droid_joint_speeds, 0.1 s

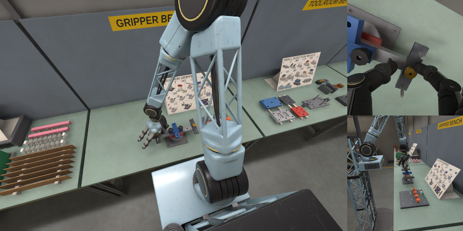R joints 3 28 28 140 -40 20 -49, 440 151 140, -1 0 -100, -33 94 0, 29, tips 0 -27 176, 30 124 157, 0 26 179, -30 125 157. Torso joints 629. Base. Head -17 54. Camera 8 182 921, 57 -17 -81, -29 -96 0

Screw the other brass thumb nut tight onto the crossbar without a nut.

[0.02, 0.05, 0.04, -0.08, 0.04, 0.06, -0.04, 0.82, 0.000, 0.000, 0.000, 0.000, 0.000, 0.000, 0.000, 0.020, 0.002, 0.000, 0.000, 0.000, 0.000, 0.000, 0.000, 0.00, 0.00, 0.00]
